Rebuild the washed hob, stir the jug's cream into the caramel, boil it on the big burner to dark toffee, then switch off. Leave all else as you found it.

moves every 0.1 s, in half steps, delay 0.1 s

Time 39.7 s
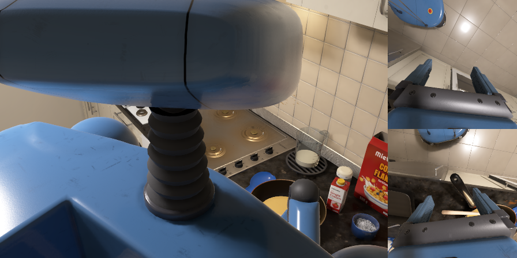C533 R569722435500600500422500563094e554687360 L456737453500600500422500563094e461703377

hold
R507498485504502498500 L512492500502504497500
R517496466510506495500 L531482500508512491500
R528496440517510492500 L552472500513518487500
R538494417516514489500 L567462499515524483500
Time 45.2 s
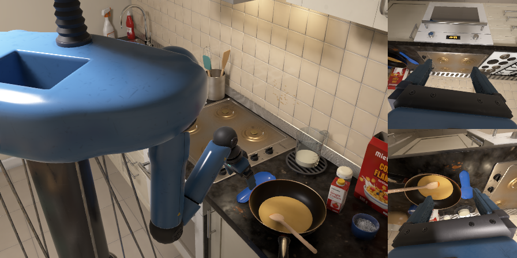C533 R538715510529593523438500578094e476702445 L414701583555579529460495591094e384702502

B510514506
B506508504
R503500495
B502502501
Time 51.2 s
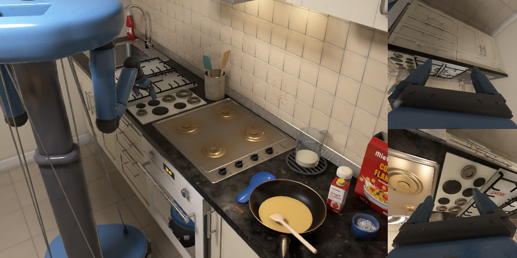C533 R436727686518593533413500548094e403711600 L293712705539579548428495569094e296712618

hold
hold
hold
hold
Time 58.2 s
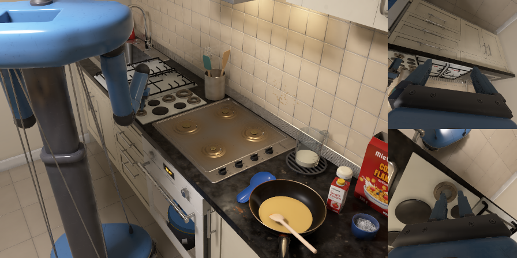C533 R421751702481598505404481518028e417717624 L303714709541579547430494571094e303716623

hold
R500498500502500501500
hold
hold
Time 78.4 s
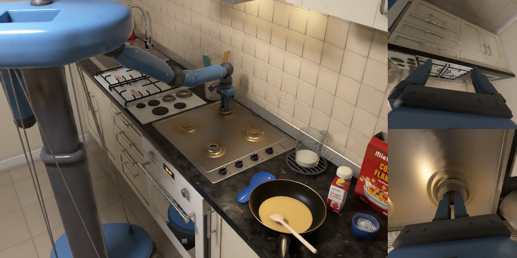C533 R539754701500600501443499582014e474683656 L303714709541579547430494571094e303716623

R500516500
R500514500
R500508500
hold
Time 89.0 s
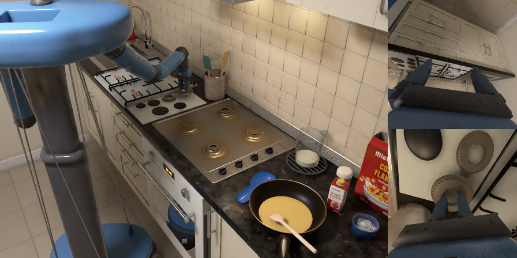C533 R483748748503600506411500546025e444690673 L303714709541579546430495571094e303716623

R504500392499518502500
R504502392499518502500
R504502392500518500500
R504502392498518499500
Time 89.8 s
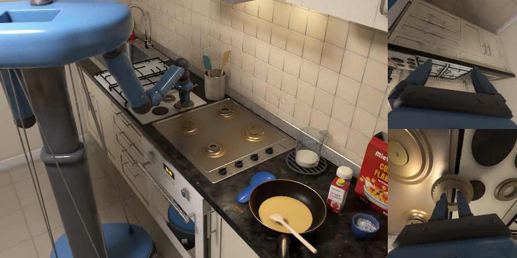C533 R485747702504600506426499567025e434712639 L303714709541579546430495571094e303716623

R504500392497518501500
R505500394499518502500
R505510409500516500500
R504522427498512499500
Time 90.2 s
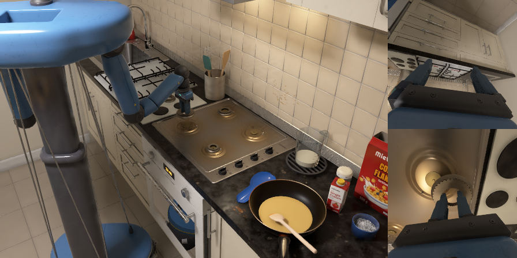C533 R486747682505600505435499576025e427716626 L303714709541579546430495571094e303716623

R504530453
R503532481498502499500
R500524496
hold
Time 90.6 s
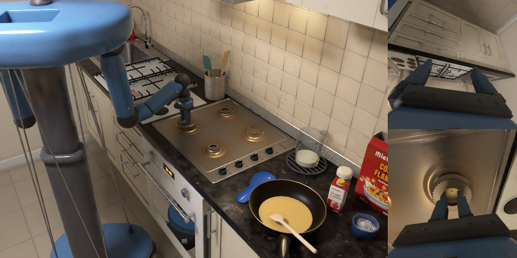C533 R486752668505600504440500580025e421717620 L303714709541579547430494571094e303716623

hold
hold
hold
hold
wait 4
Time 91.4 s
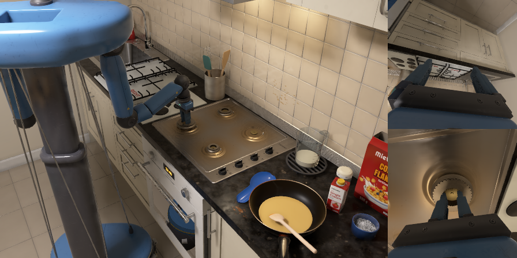C533 R486754668506600504441500580025e421717620 L303714709541579547430494571094e303716623

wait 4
R500508500
R500514500
R498516499
R498514499
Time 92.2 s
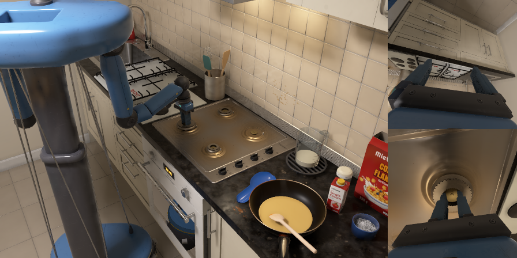C533 R486756668506600504441500580025e420717620 L303714709541579546430495571094e303716623

hold
R500504500
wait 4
R500504500500500500490
hold
hold
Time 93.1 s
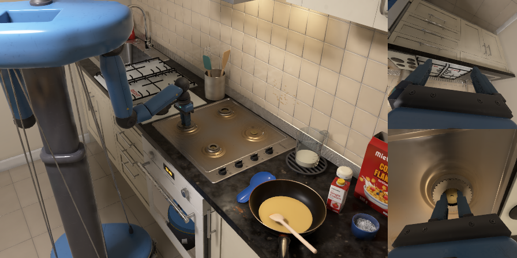C533 R486757668506600504441500580025e420717620 L303714709541579547430495571094e303716623

hold
hold
hold
R500494500
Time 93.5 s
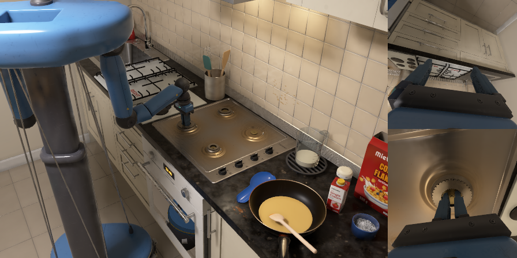C533 R486758668506600504441500580015e420717619 L303714709541579546430495571094e303716623

R498476499
R495460508500498500491
R484460537503492499500
R475470567503484499500
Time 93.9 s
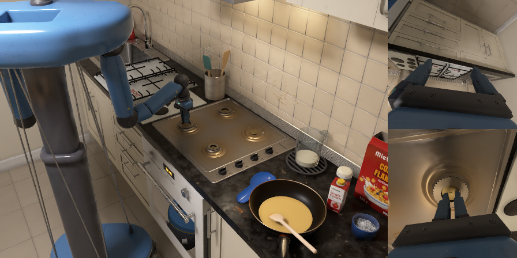C533 R485752669506600504440500580015e421717620 L303714709541579547430494571094e303716623

R469484582501480498500
R467496590504480498500
R468500593506478499500
R468500593504478498500
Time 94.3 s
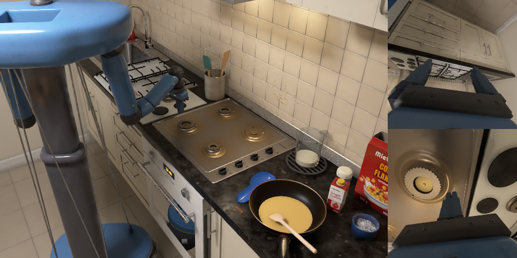C533 R478749688507600507428500570002e424716626 L303714709541579546430494571094e303716623

R468498593504478498500
R468498593506478499500
R466498592504478500500
R466498592504478498500
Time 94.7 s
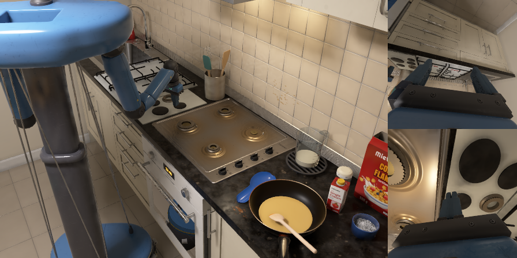C533 R472749706507599510419500558002e427714635 L303714709541579547430494571094e303716623

R468498593504478498500
R467498590504478498500
R468498584504480498500
R471498576504482498500
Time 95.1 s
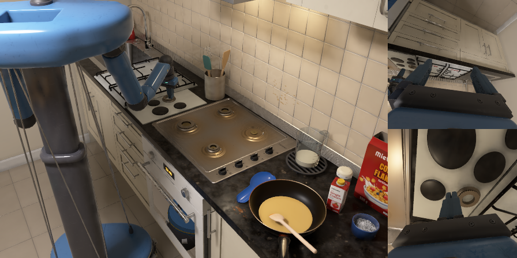C533 R463749729506599514409500542002e429710648 L303714709541579547430494571094e303716623

R481498557503488499500
R488498535503492499500
R495498516
hold
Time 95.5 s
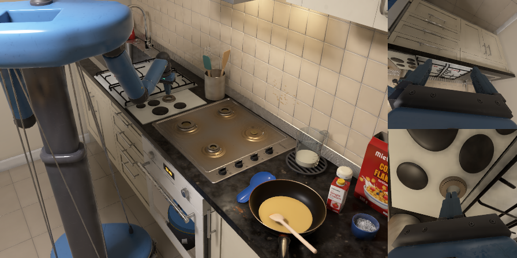C533 R460749740506599516406500534002e430706656 L303714709541579546430495571094e303716623

hold
hold
R500502500
R501514503
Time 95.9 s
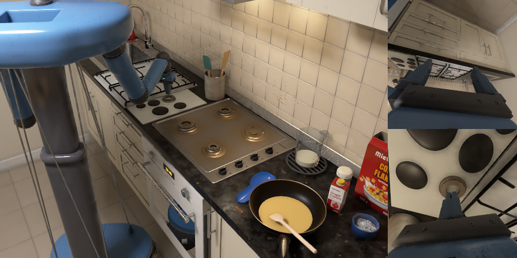C533 R460749740506598516406500534002e430706657 L303714709541579547430494571094e303716623

R500526504
R501528506502498501500
R501526506
R501524503
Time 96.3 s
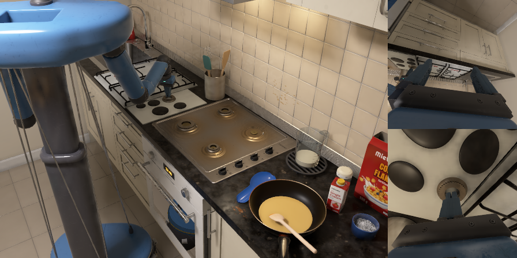C533 R460754741505598517406500533002e430706657 L303714709541579546430495571094e303716623

R501518503500500500520
R502510501
hold
R500500500
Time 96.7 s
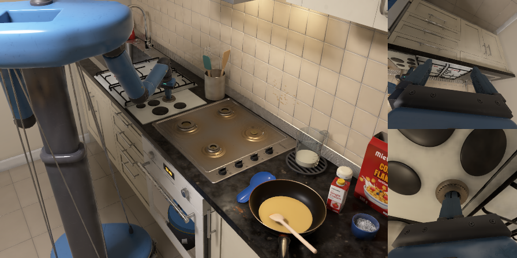C533 R460757742505598517406500533002e430706657 L303714709541579547430494571094e303716623

hold
hold
hold
hold
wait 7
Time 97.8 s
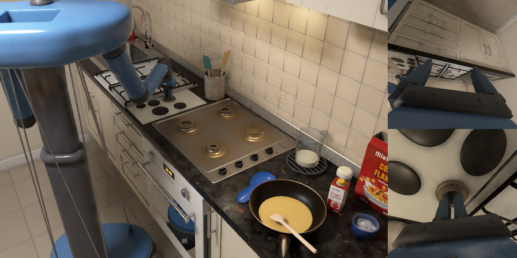C533 R460757742505598517406500533013e430706657 L303714709541579546430495571094e303716623

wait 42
R500496500
R501476498
R506454494500502500500
R529452476500508500500
R555462454500514500500
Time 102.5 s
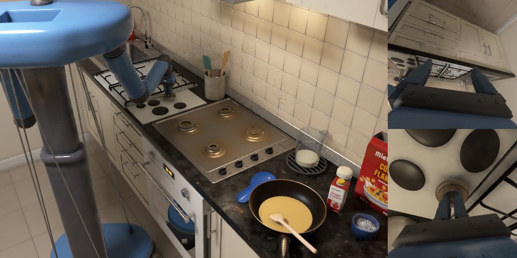C533 R460752741505598517406500534014e430706657 L303714709541579546430495571094e303716623

R572478439500518500500
R579492434500522500500
R582500433500522500500
R582500433498522499500
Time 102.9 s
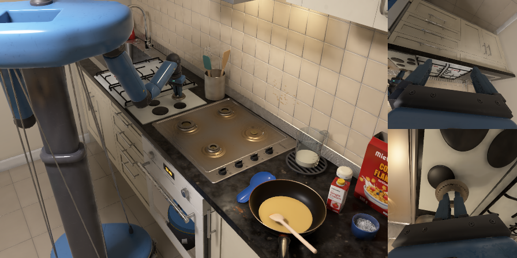C533 R475747729508598516411499546014e434708651 L303714709541579546430495571094e303716623

R580500432498522499500
R580500432500520500500
R581500431500520500500
R581498431498522499500
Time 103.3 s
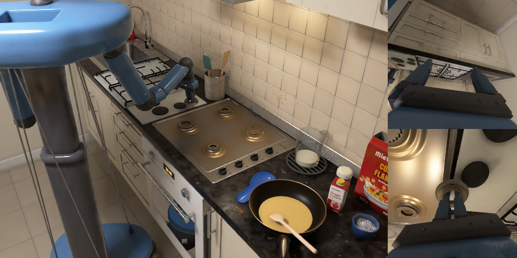C533 R493747714510598515420499560014e439709645 L303714709541579546430495571094e303716623

R582498433498522499500
R582500433500522500500
R580500432500522500500
R580500432498522499500
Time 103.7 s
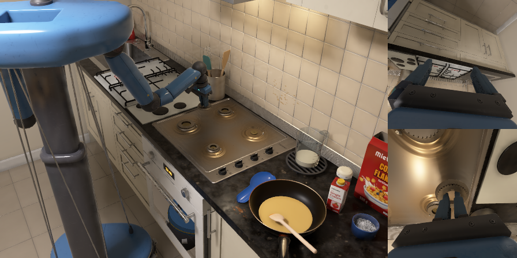C533 R514747697512599512433499574014e445708641 L303714709541579547430495571094e303716623

R580498432498520499500
R580498432501520498500
R580498432501522498500
R580498432498522499500
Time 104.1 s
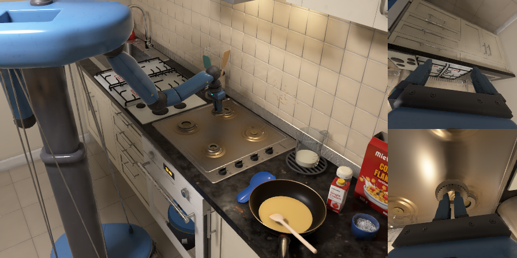C533 R532747682514598510445499584014e454705638 L303714709541579546430495571094e303716623

R582498433498522499500
R580500432500522500500
R580498432500522500500
R581498431498522499500
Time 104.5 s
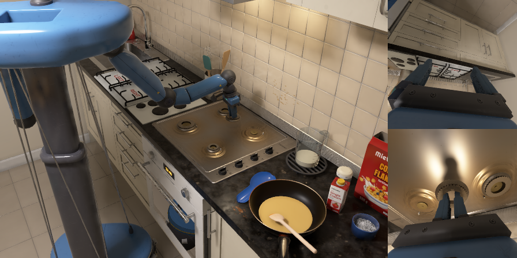C533 R550747667515599507460499592014e465700636 L303714709541579546430495571094e303716623

R581498431499520497500
R576500435501520498500
R563510445500518500500
R547522459500512500500
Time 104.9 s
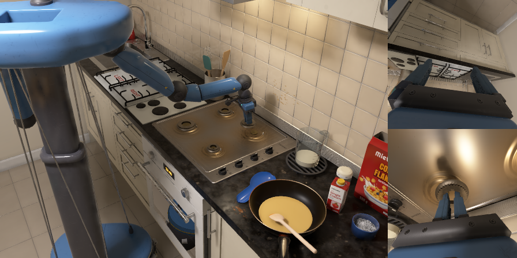C533 R565748654516599505473499596014e478690632 L303714709541579547430495571094e303716623

R527530479498506499500
R509530494
R499520502
R499506502501500498500
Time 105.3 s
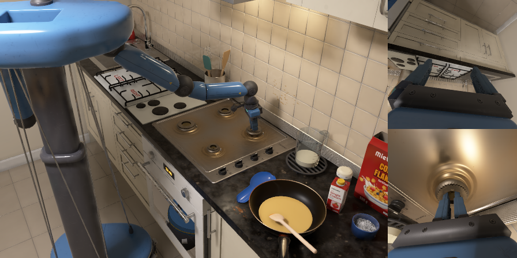C533 R572754648516599503479500598014e485683630 L303714709541579547430494571094e303716623

hold
hold
hold
hold
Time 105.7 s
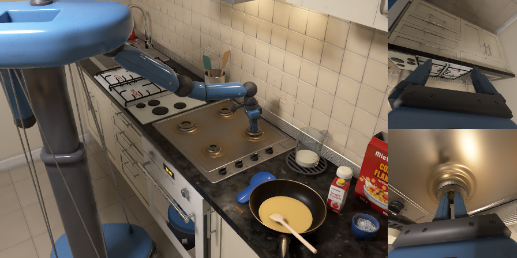C533 R572755649517598504479500598014e485683630 L303714709541579546430495571094e303716623

hold
hold
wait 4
R500504500
R500510500
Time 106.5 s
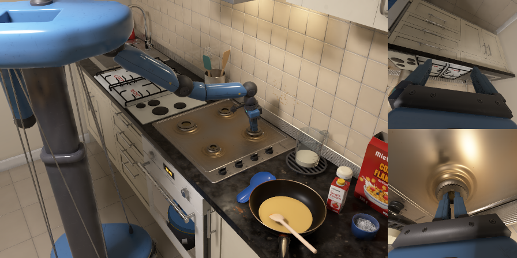C533 R572755649517598504479500598014e485683630 L303714709541579547430494571094e303716623

R502514501
R503512499
R500506500
hold
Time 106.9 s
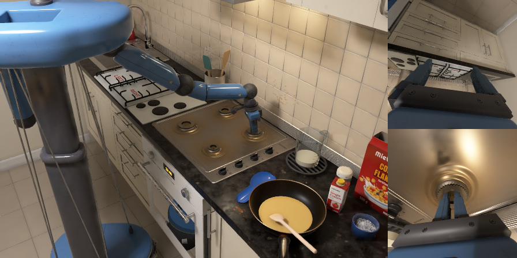C533 R572757649517598504479500598014e486681631 L303714709541579546430495571094e303716623

hold
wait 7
R498502499500500500493
R498502499500500500493
R500502500500500500493
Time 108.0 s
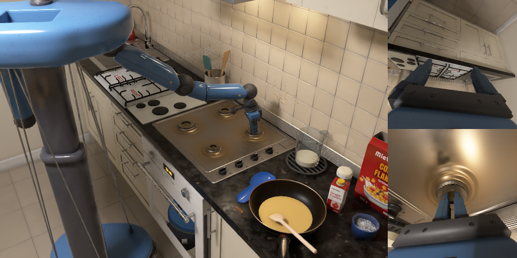C533 R572757649517598504479500598014e486682631 L303714709541579547430495571094e303716623

hold
hold
R501500498500500500505
R500498500
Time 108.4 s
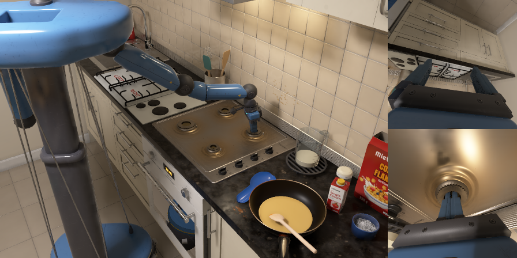C533 R572757649517598504479500598007e486682631 L303714709541579547430495571094e303716623

R496478500
R485458502500500500540
R456460517500494500540
R425472533500488500540
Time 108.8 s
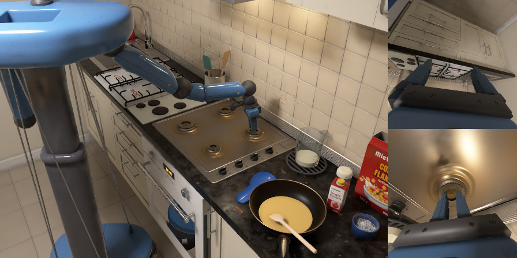C533 R570752649517598504479500598028e483685630 L304714709541579547430494571094e303716623

R410486542499486502536
R405496546499484502500
R403502550499484502500
R404502548499484502500
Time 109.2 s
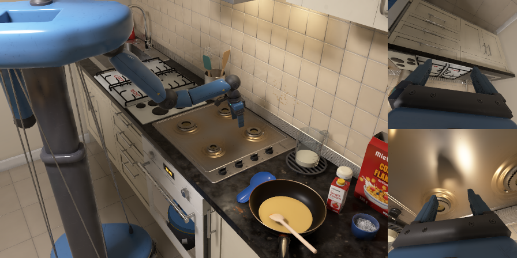C533 R550749658516599505468500595072e467699631 L303714709541579546430494571094e303716623

R404502548500484500500
R404502548502484501500
R404500548501482503500
R404500548499482502500
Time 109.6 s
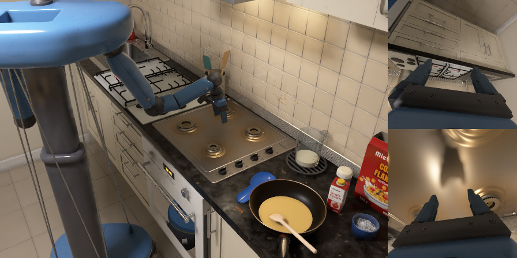C533 R531749668516599507458500591072e451708632 L303714709541579547430494571094e303716623

R404502548499484502500
R406502547499484502500
R406500547499484502500
R405500546501484503500
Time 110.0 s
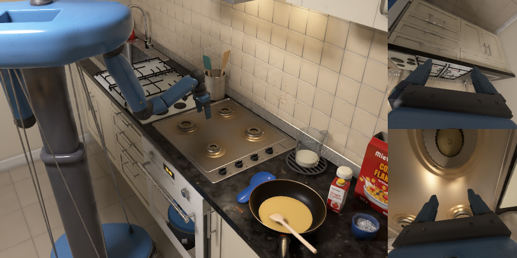C533 R508749679514599508446501584072e438713631 L303714709541579546430494571094e303716623

R405500546501484503500
R405500546500484500500
R406500547500484500500
R406502547501484503500
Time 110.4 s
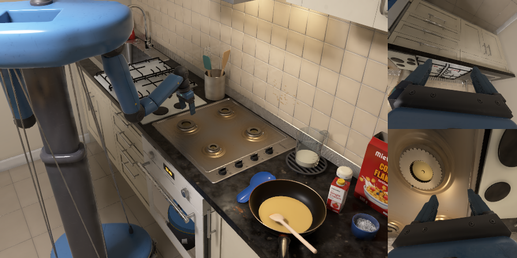C533 R489749688513599509437501578072e428715629 L303714709541579547430494571094e303716623

R406502547501484503500
R405500546501484503500
R404500548499484502500
R405500549499484502500
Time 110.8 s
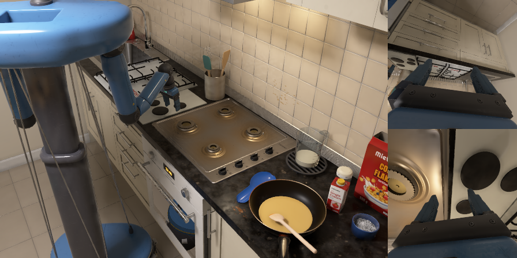C533 R468750699511599510428501569072e422716627 L303714709541579546430494571094e303716623

R406500547502484501500
R406500547502484501500
R405500549501484503500
R405498549501484503500
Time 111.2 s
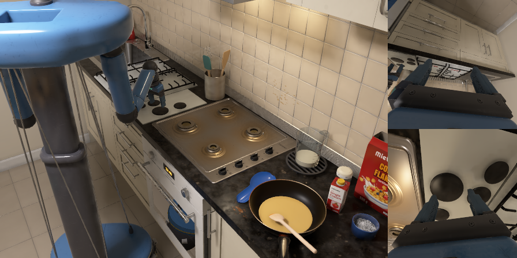C533 R444750710509599511419501559072e419716629 L303714709541579547430494571094e303716623

R410500545499484502500
R417500542499486502500
R437500533501490503500
R457498523502492501500
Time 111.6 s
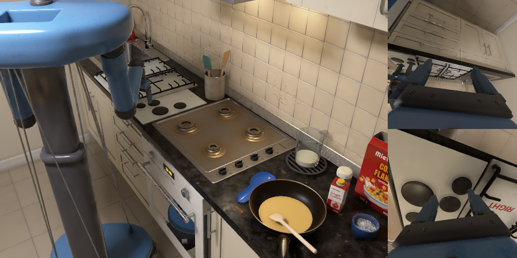C533 R425750720507599511413501550072e417715636 L303714709541579546430494571094e303716623

R479498511
hold
hold
hold
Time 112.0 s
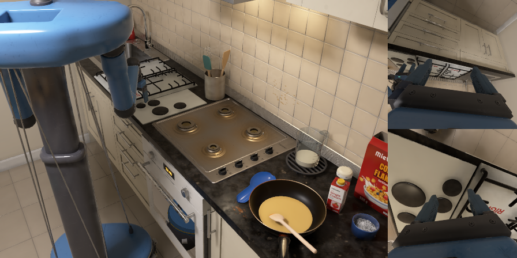C533 R421750722507599512412500548072e416714638 L303714709541579546430495571094e303716623

hold
R501516503
R502530504499500502500
R502532504
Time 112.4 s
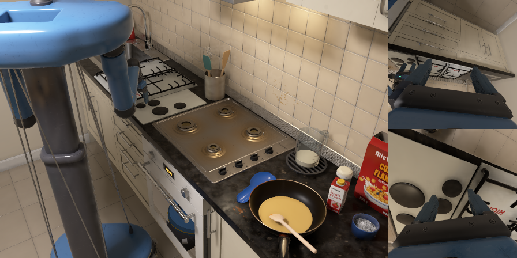C533 R421752722507599512412500548072e416714638 L303714709541579547430495571094e303716623

R502528504
R501524503
R502518501
R500510500
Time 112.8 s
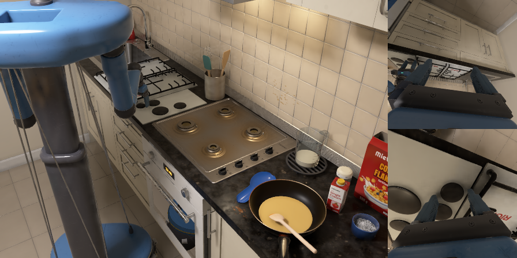C533 R422758723506599512412500548072e416714638 L303714709541579546430494571094e303716623

hold
hold
R500500500500500500476
hold
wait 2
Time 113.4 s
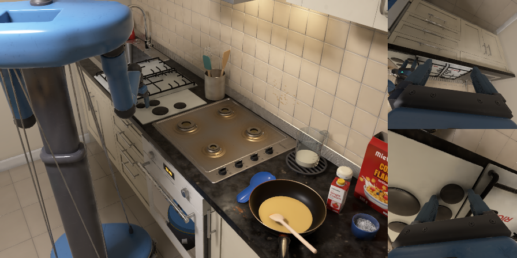C533 R422759723506599512412500548072e416714637 L303714709541579546430495571094e303716623

hold
hold
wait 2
R501476498500500500490
R506454494
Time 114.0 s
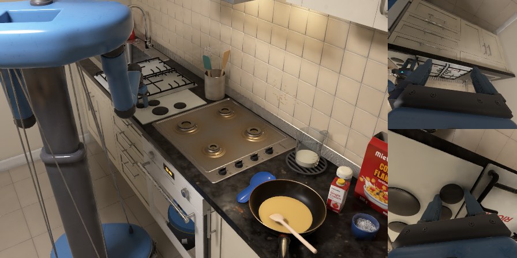C533 R422759723506599512412500548055e416714637 L303714709541579546430495571094e303716623

R523450474500506500500
R545460450500514500500
R560478434500520500500
R567492427500522500500
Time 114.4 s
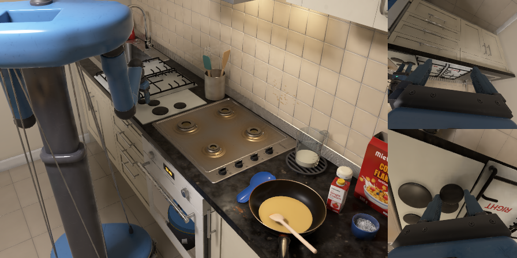C533 R427749717507599512415499552054e417715634 L303714709541579546430495571094e303716623

R571500424498522499500
R571500424498522499500
R570500426499522497500
R568500425499522497500
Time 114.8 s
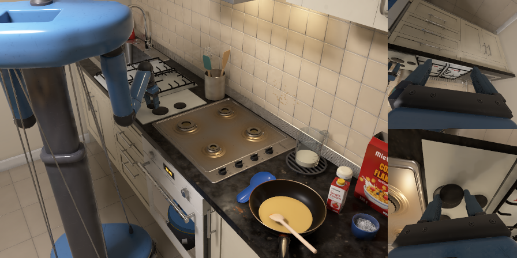C533 R442748701508599510424499565054e417717622 L303714709541579547430495571094e303716623

R569500423500522500500
R571500424500522500500
R571500424498522499500
R571502424498522499500
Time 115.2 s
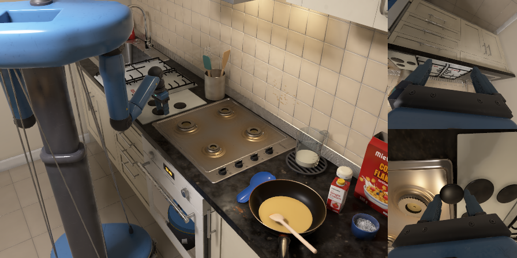C533 R458748684510599509436499577054e414717614 L303714709541579546430495571094e303716623

R571502424498522499500
R571500424498522499500
R571500424499522497500
R571500424499524497500
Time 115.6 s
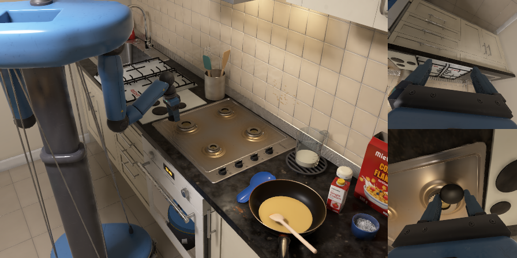C533 R473749668511599507450499587054e411717612 L303714709541579547430495571094e303716623

R571500424498524499500
R571500424498522499500
R572500423498522499500
R572500423498522499500
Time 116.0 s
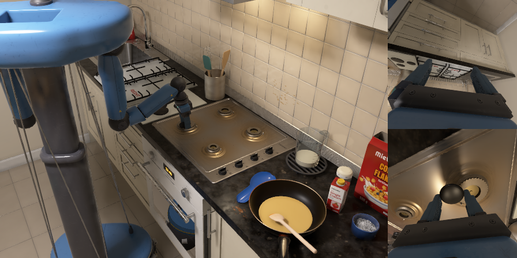C533 R486749653512599506464499593054e413717615 L303714709541579547430495571094e303716623

R573500425498522499500
R573500425498522499500
R571500424498522499500
R571500424500522500500
